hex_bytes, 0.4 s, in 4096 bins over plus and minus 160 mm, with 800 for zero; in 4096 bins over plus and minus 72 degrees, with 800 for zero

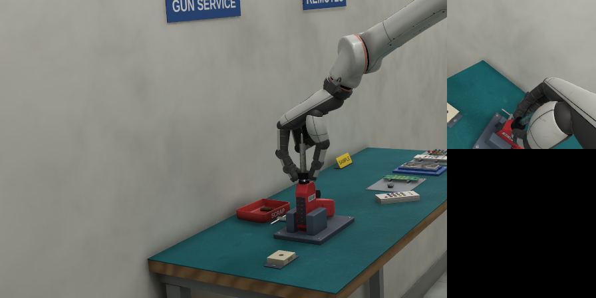R 156 375 1551, 1 100 -1, -85 1 52, 18, tips 21 46 176, 34 86 178, 8 86 177, -14 60 80, -31 59 72. Base. Camera 1305, -1 20 98, 100 7 0

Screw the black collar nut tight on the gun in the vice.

80A8058018017FF998F9D8028097F3800800800800800800800800800800800800800800800
